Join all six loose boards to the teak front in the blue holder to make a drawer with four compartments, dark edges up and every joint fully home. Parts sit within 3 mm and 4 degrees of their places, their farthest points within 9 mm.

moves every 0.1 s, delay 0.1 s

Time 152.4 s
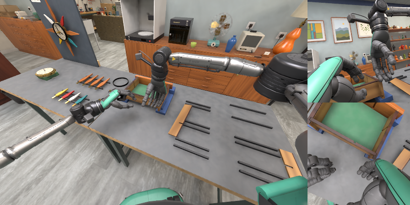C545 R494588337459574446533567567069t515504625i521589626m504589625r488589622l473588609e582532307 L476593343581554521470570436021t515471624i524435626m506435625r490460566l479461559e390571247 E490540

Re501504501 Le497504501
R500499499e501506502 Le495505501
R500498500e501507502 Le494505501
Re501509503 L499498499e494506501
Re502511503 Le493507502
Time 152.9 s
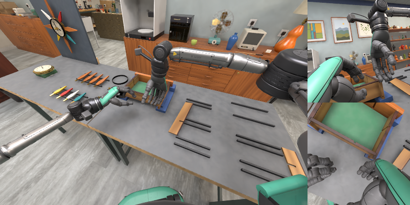C545 R495584336459574446533567567069t515504625i521589626m504589625r488589622l473588609e583531306 L476588342581554521470570435021t515471624i524435626m506435625r490460566l479461559e389569246 E490540

Re502512504 Le492508503
Re502514504 Le491509504
R500498500e501515505 Le491510504
Re501515505 L500498500e491510505
R500498499e501515506 Le491509505
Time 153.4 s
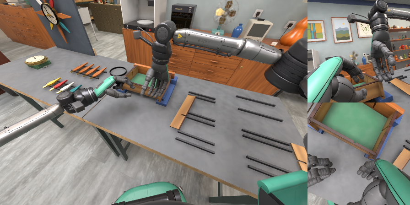C548 R496572331459574446533567567069t515504625i521589626m504589625r488589622l473588609e584526304 L477577337581555521470570435021t515471624i524435626m506435625r490460566l479461559e385562243 E490540

Re500516506 Le492509505
Re500516506 L501498500501500499500e492509505
R500499500e499516506 Le492509505
Re499516506 Le493509505
Re499514506 Le493508504
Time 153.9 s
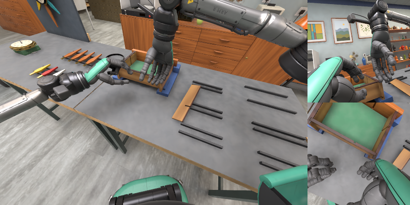C551 R497557325459574447534567567069t515504625i521589626m504589625r488589622l473588609e586521301 L478561331581554522470571436021t515471624i524435626m506435625r490460566l479461559e381552240 E490540

R500500499e499513506 L500500499e494507504
Re499512505 Le495506503
R500500500e499510504 Le496505503
Re500508503
R500501500 L500501500
